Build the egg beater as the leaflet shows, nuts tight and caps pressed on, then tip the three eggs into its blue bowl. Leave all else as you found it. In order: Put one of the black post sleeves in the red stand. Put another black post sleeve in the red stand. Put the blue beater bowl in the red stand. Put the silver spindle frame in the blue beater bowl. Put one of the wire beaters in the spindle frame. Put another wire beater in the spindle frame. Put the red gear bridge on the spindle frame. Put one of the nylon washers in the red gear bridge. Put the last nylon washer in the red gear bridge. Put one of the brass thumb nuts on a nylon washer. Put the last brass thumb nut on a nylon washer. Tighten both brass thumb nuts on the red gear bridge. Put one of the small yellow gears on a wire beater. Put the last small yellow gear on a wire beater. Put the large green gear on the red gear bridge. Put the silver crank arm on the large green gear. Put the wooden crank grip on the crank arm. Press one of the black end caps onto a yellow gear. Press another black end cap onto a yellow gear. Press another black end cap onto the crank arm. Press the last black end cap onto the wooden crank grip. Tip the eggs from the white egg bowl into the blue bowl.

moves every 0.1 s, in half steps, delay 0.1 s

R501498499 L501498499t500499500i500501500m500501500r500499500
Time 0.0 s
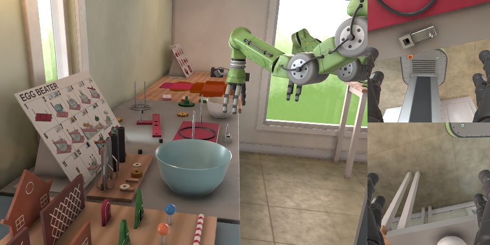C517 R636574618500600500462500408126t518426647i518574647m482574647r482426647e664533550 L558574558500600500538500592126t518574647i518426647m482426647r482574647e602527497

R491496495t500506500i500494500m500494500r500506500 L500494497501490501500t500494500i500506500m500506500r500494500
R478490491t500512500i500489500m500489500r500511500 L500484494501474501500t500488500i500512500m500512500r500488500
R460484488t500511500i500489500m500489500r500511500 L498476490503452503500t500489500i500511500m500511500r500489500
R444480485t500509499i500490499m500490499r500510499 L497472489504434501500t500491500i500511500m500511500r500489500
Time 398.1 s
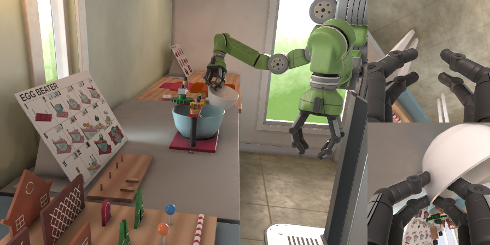C517 R542570631479582447578482440000t519497644i518512646m482510647r482497644e619540632 L587567433500600500584500446029t519522647i518478647m482478647r482522646e627529494

R523456451504548493500
R520460451504548493500
R518464449505546494500t499522486m500459469r500532477
R518464447507546495500
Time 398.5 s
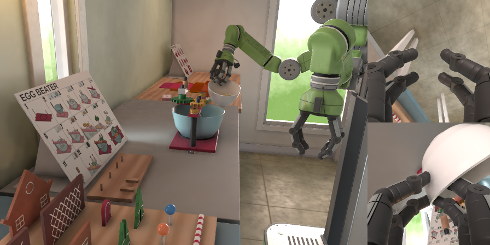C517 R546562621466586461552483416000t519497644i518512646m482510647r482497644e629545623 L587567433500600500584500446029t519522647i518478647m482478647r482522646e627529494

R519464442508548497500
R519464439508546500500
R519464439508544500500
R515464444507536501500
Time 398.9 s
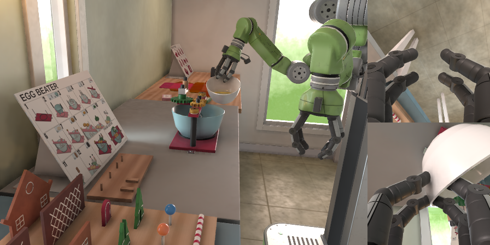C517 R549555610457588482521490403000t519497644i518512646m482510646r482496644e635547616 L587567433500600500584500446029t519522647i518478647m482478647r482522646e626529494

R512470454506528500500
R508480470503516500500m500458468r500531478
R506488487
hold
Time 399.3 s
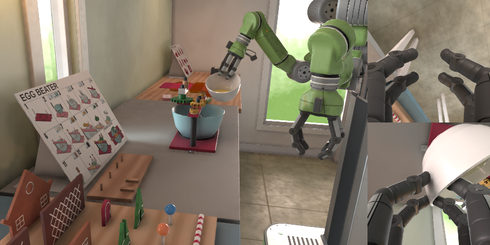C517 R550550601455589494504495400000t519497644i518512646m482510646r482496644e636545611 L587567433500600500584500446029t519522647i518478647m482478647r482522646e626529494

R503496503494500500500
hold
hold
hold
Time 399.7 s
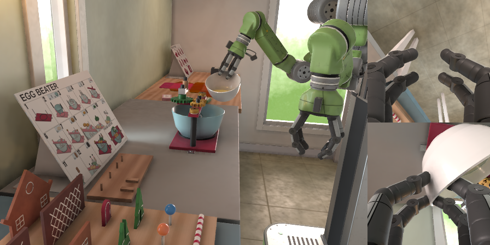C517 R550550601455589493503494400000t519497644i518512646m482510646r482496644e636545611 L587567433500600500584500446029t519522647i518478647m482478647r482522646e626529494

hold
Rt499521487i500463474r500531479
R503498500
R498502496493500502500
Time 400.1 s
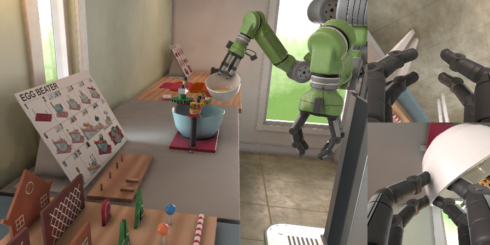C517 R550550601455589493504494400000t519497644i518512646m482510646r482496644e636545611 L587567433500600500584500446029t519522647i518478647m482478647r482522646e626529494

R494502489496500502500
R492500482508500497500
R492496476521500492500
R493490472528500490500m500458467r500530480
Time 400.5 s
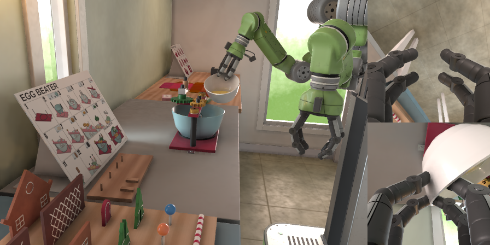C517 R548551598456590496504497400000t519497644i518512646m482510646r482496645e635545610 L587567433500600500584500446029t519522647i518478647m482478647r482522646e626529494

R494488471529500488500
R493486472528500490500
R493484475524500492500
R495484479519500493500
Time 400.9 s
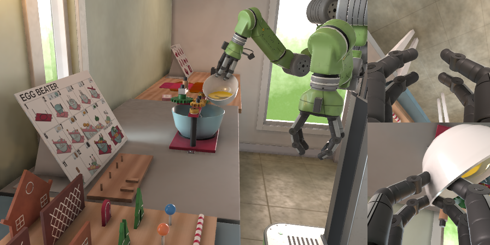C517 R546550593464592516504519402000t519497644i518512646m482509646r482496645e629538605 L587567433500600500584500446029t519522647i518478647m482478647r482522646e626529494

R495484482517498493500
R492486485517494493500
R491486484517490493500t499521488i500462473m500458466e482468478
R491486484518490495500e486470480 Le500500500
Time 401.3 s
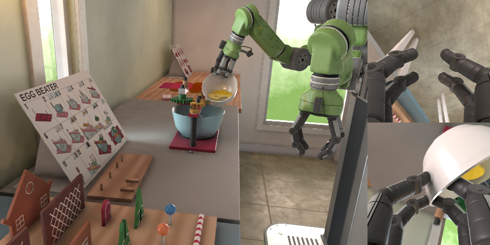C517 R544547589468591528508532406000t519497644i518512646m482509646r482496645e625531600 L587567433500600500584500446029t519522647i518478647m482478647r482522646e627529494

R491484484517490496500
R492488485517492496500
R492486485517492496500
R492486485515492495500
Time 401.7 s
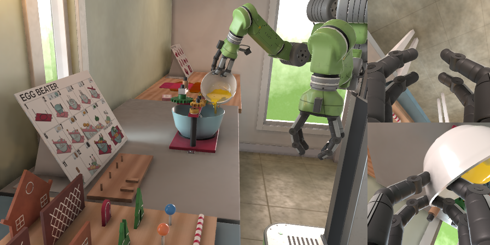C517 R542545586469587538515544412000t519497644i518512646m482509646r482496645e622526596 L587567433500600500584500446029t519522647i518478647m482478647r482522646e627529494

R493486483515490495500
R493488483517490496500
R495488482518492498500
R495486482518492498500
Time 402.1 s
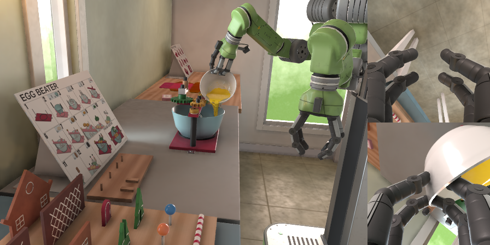C517 R540543582469583547522554419000t519497644i518512646m482509646r482496645e620522591 L587567433500600500584500446029t519522647i518478647m482478647r482522646e627529494

R496488483517490496500
R496488483517490496500
R496490483518490498500
R496488480520490499500
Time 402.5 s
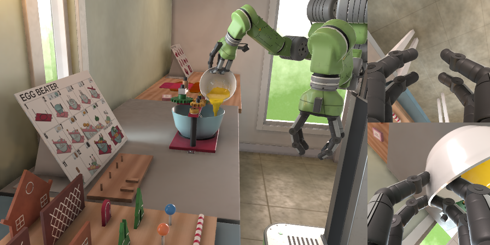C517 R538541579468577556529564429000t519497645i518512645m482508645r482495645e618519587 L587567433500600500584500446029t519522647i518478647m482478647r482522646e627529494

R498490482521490497500
R498490482521490497500
R499492480521490497500
R500494479523490499500
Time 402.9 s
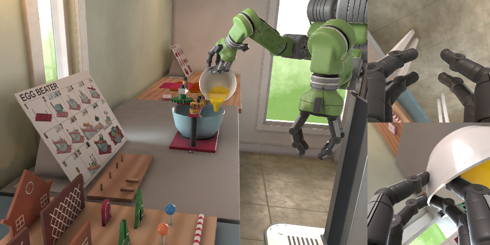C517 R537540575465568564535573442000t519497645i518511645m482508645r482495645e617517582 L587567433500600500584500446029t519522647i518478647m482478647r482522646e627529494

R500494479523490499500
R499492477524488500500
R500494476525488499500m500460468
R502496477525488499500
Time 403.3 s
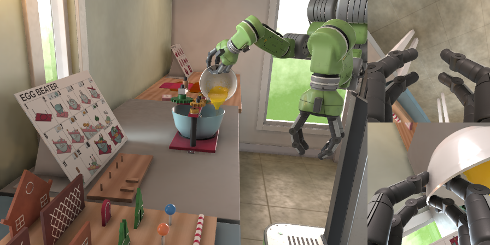C517 R536538570460556572539582458000t519497645i518511645m482507645r482494645e616516578 L587567433500600500584500446029t519522647i518478647m482478647r482522646e627529494

R502496477524488500500
R503496476524486500500
R506498473527486500500m501461469r501533478
R507500471528486501500
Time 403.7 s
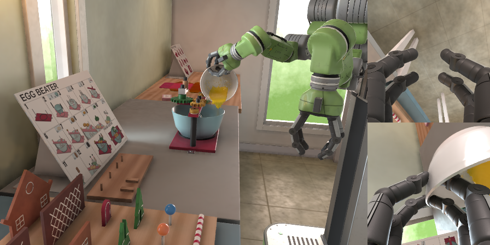C517 R535538565453543577542588477000t519497645i518511645m482507644r482494646e617517573 L587567433500600500584500446029t519522647i518478647m482478647r482522646e627529494

R506500473528490501500
R506500476526494501500
R505500480521496500500t499522486i501464475m501462471r501534478e493504475
R505500483518498500500e493508478
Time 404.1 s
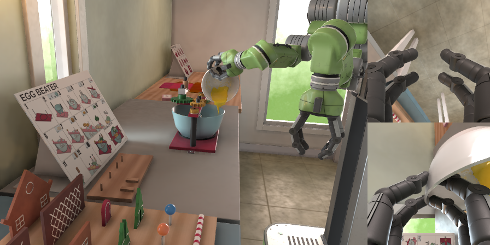C517 R536538559448527581542591497000t519496645i518510644m482507644r482494646e618517569 L587567433500600500584500446029t519522647i518478647m482478647r482522646e627529494

R505500486516500501500e492508479 Le499500499
R505500488514500502500
R504502490513500501500
R504500493510500501500
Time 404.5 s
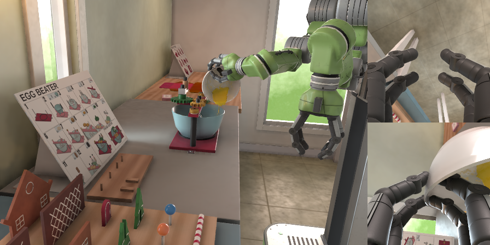C517 R536538556448518583542591507000t519496645i518510644m482506644r482493646e617519565 L587567433500600500584500446029t519522647i518478647m482478647r482522646e627529494

R504500493508500500500
R504500496r501535477
R503498497506500500500
R504500498506500500500
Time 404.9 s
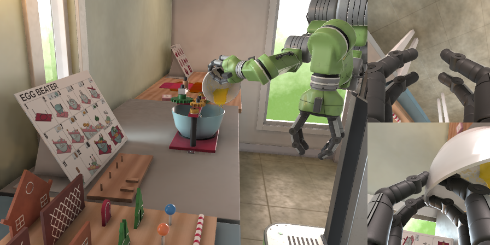C517 R536539554448514584542590511000t519496645i518510644m482506644r482493646e615518562 L587567433500600500584500446029t519522647i518478647m482478647r482522646e627529494

R505500497506500500500
R504498496506498500500
R503500497506498500500
R503500497506500500500m501463472r501535476
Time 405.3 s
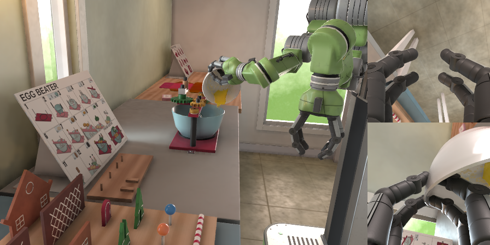C517 R536539553447510584541590515000t519496645i518510644m482506644r482493646e615518561 L587567433500600500584500446029t519522647i518478647m482478647r482522646e627529494

R504498498504500501500
R504498498504500501500
hold
R503498500503500500500
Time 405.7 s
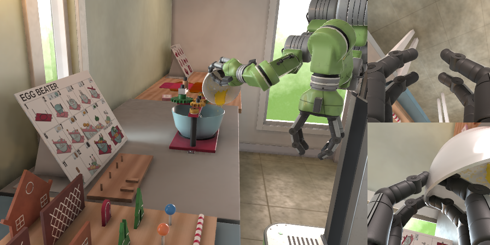C517 R536540552447508585541590517000t519496645i518510644m482506644r482493646e615517560 L587567433500600500584500446029t519522647i518478647m482478647r482522646e627529494

R503498500503500500500
R503498500504500501500
R503498500
R503498500504500498500
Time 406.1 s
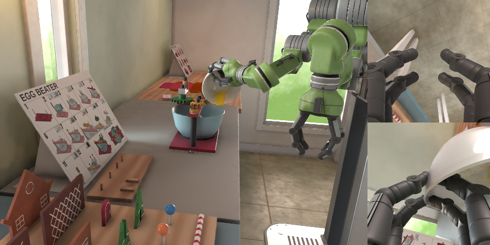C517 R536540551447506585540590519000t519496645i518510644m482506644r482493646e614517559 L587567433500600500584500446029t519522647i518478647m482478647r482522646e627529494

hold
R504498501503500500500t499523485i501465476m501463473r501536475
R506500500504500501500
R504498498
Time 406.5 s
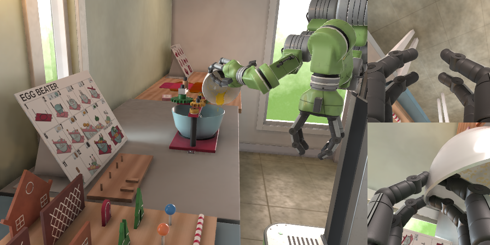C517 R536540551447505585541589520000t519496645i518510644m482506644r482493646e614517558 L587567433500600500584500446029t519522647i518478647m482478647r482522646e627529494

R503498500503500500500
hold
hold
hold
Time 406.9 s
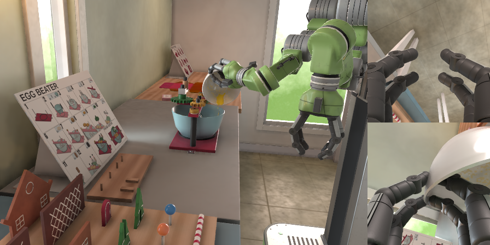C517 R536540550447504585540589521000t519496645i518510644m482506644r482493646e614516557 L587567433500600500584500446029t519522647i518478647m482478647r482522646e627529494

hold
hold
R504496504
Ri501465476m501464474r501536475
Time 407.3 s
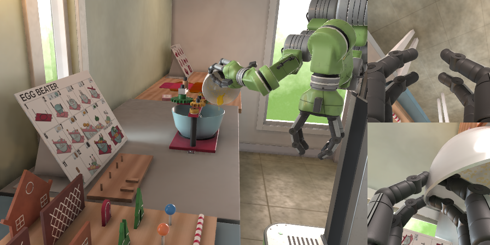C517 R536540551447504585540589521000t519496645i518510644m482506644r482493646e614517557 L587567433500600500584500446029t519522647i518478647m482478647r482522646e627529494

R504496504
hold
hold
hold
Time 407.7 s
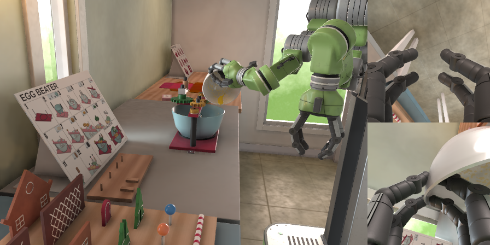C517 R537540551447504585540589521000t519496645i518510644m482507644r482493646e614517558 L587567433500600500584500446029t519522647i518478647m482478647r482522646e627529494

hold
R502492513493500499500e506514514
R501488525480500498500e513528533
R500484545466500496500m501464475r501537474
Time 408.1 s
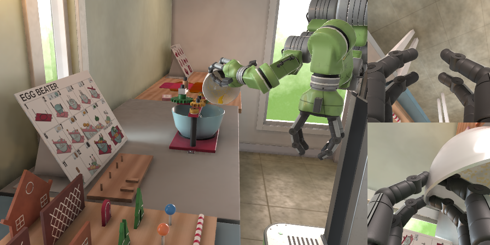C517 R536540552447507585541590518000t519496645i518510644m482507644r482493646e614518559 L587567433500600500584500446029t519522647i518478647m482478647r482522646e627529494

R499482561452504497500
R500484575436516497500
R502492585425528500500e489490560
R507502592418536502500e490494569
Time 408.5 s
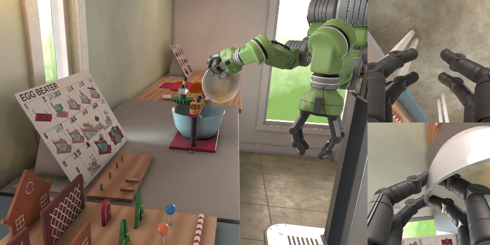C517 R536538565453541578542588479000t519496645i518510644m482507644r482494646e617522571 L587567433500600500584500446029t519522647i518478647m482478647r482522646e627529494

R518514594414540506500e500506581
R531526592413542511500e518520591
R540534587414540515500e541528598
R545536578420534517500
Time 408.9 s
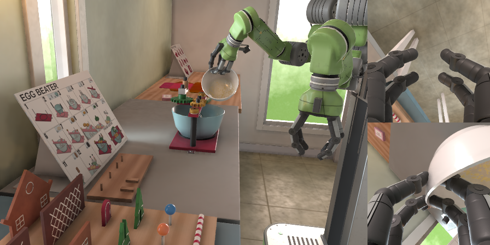C517 R540543583467580550524559422000t519496645i518510644m482507645r482494646e619524588 L587567433500600500584500446029t519522647i518478647m482478647r482522646e627529494

R544534568427528518500
R534528555440516516500i501465477m501462473r501535475
R524520543455506514500e544556547 Le499498499
R511510523476502508500
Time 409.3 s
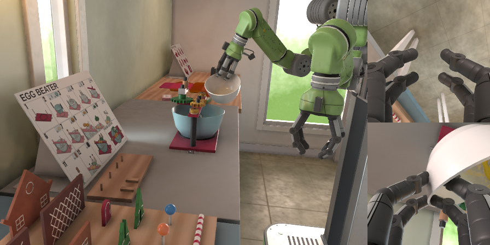C517 R548551595461591513505517402000t519497645i518511645m482508645r482495645e630538604 L587567433500600500584500446029t519522647i518478647m482478647r482522646e627529494

R505502510i501464476m501461472r501534476
R501496501497500500500
R503496500
hold
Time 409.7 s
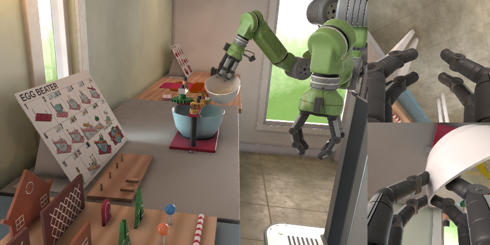C517 R548552597459591507504510401000t519497645i518511645m482508646r482495645e633541608 L587567433500600500584500446029t519522647i518478647m482478647r482522646e627529494

hold
R504498501497500500500
hold
hold
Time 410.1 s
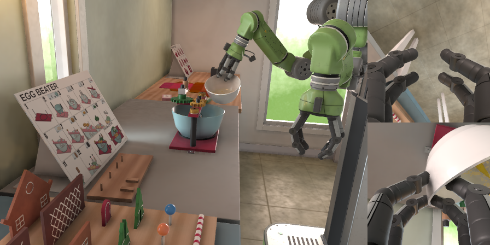C517 R548552597459591507504509401000t519497645i518511645m482508646r482495645e633542608 L587567433500600500584500446029t519522647i518478647m482478647r482522646e627529494

hold
hold
R503496503
hold
